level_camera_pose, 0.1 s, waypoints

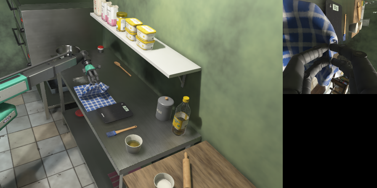R -249 914 1433, 46 54 -70, 27 -84 -48, 0, tips 19 -9 145, 18 6 144, -18 8 145, -18 -8 145. Camera 1039, 5 56 83, 100 -9 0
R438728608546554430527416452000t500500500i500500500m500500500r500500500

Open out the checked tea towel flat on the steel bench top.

R435726613552548429521413455000t500511495i500488494m500485492r500516493
